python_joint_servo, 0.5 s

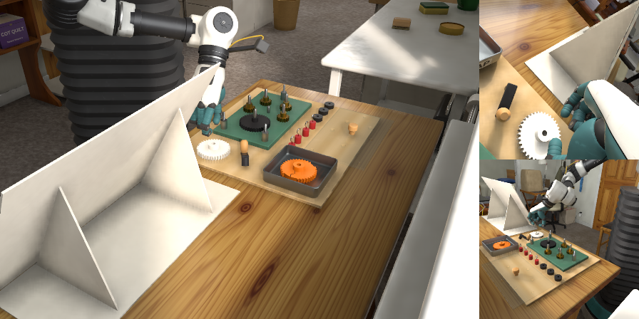R joints -20 59 106 23 -96 123, 275 -577 62, 0 0 -100, -30 -96 0, 18, tips 17 24 106, 17 70 108, 6 43 74, -10 40 66, -21 39 59. Torso joints 336. Base. Camera 305 -1421 550, 3 83 -56, 100 -3 1
arm.servo_j([-0.354, 1.033, 1.846, 0.407, -1.677, 2.155])
arm.gripper.move(0.018)
arm.move_thumb(0.017, 0.024, 0.106)
arm.move_index(0.017, 0.070, 0.108)
arm.move_middle(0.006, 0.043, 0.074)
arm.move_ring(-0.010, 0.040, 0.066)
arm.move_little(-0.021, 0.039, 0.059)
torso.move(0.336)
base.move(0.000, 0.000, 0.000)

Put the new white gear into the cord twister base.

arm.servo_j([-0.243, 0.815, 1.680, 0.200, -1.622, 2.003])
arm.move_thumb(0.017, 0.023, 0.106)
arm.move_middle(0.006, 0.044, 0.074)
